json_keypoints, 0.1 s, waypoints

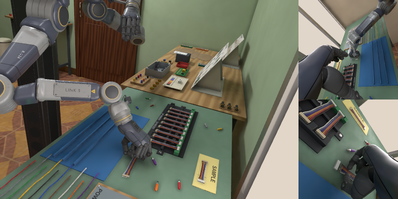R 433 -357 0, -3 -20 -98, 99 -16 0, 3, tips 18 33 107, 19 58 107, 7 45 63, -10 43 57, -22 41 52. L 289 22 317, 4 -25 -97, -17 95 -26, 96, tips 15 12 123, 21 -106 124, 4 -106 125, -13 -107 122, -28 -104 102. Base. Camera 487 -895 490, -6 90 -44, 98 12 12
{"right": {"points": [436.7, -332.5, 117.2, 421.2, -355.1, -0.2, 444.2, -358.9, -0.2], "thumb": [18.1, 32.9, 106.9], "index": [18.7, 57.8, 107.4], "middle": [6.8, 44.6, 63.4], "ring": [-10.1, 42.5, 57.0], "little": [-22.1, 41.5, 51.7]}, "left": {"points": [284.3, 52.8, 433.3, 279.5, 77.5, 302.4, 298.8, -32.9, 332.3], "thumb": [15.1, 12.0, 123.1], "index": [21.1, -105.7, 124.2], "middle": [4.0, -106.2, 125.3], "ring": [-12.5, -106.9, 121.5], "little": [-28.1, -104.4, 102.2]}, "base": [0.0, 0.0, 0.000]}

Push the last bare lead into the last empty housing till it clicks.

{"right": {"points": [436.6, -337.5, 117.2, 422.8, -360.4, -0.2, 442.5, -363.7, -0.2], "thumb": [17.8, 36.7, 105.2], "index": [19.2, 53.7, 105.4], "middle": [6.7, 44.6, 63.3], "ring": [-10.3, 42.6, 57.8], "little": [-21.6, 41.5, 50.9]}, "left": {"points": [284.5, 52.5, 433.3, 280.2, 77.4, 302.5, 297.8, -33.3, 332.3]}, "base": [-0.3, 0.0, 0.000]}
